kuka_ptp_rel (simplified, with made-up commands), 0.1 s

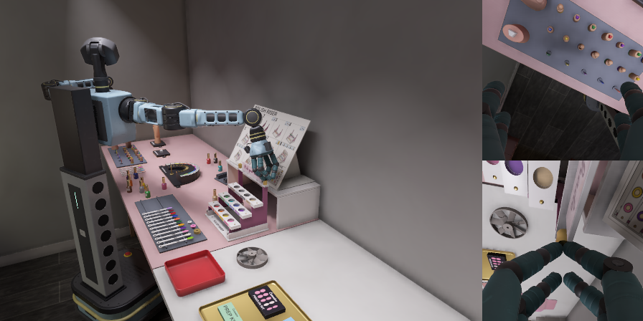R joints 79 108 -81 47 -103 76 137, 112 -864 989, -11 -36 -93, 96 -28 0, 0, tips 18 -7 131, 19 8 132, -19 8 131, -19 -9 131. L joints 44 100 -35 118 -79 94 -68, 356 420 1017, 0 0 -100, 0 -100 0, 112, tips 19 66 131, 19 -66 131, -19 -66 131, -19 66 131. Torso joints 681. Base. Camera -874 -1451 1458, 77 55 -33, 58 -82 -1

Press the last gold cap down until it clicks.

R: PTP_REL {A1 0.16, A2 -0.30, A3 -0.92, A4 -0.60, A5 0.55, A6 -0.63, A7 -0.20}
R: SET_thumb({thumb_x 0.0, thumb_y -1.4, thumb_z 0.2})
R: SET_index({index_x 0.0, index_y 1.1, index_z -0.6})
R: SET_middle({middle_x 0.0, middle_y 2.6, middle_z 0.0})
R: SET_ring({ring_x 0.0, ring_y -2.6, ring_z 0.0})
L: PTP_REL {A1 0.01, A2 -0.10, A3 0.10, A4 0.05, A5 -0.04, A6 0.12, A7 0.13}
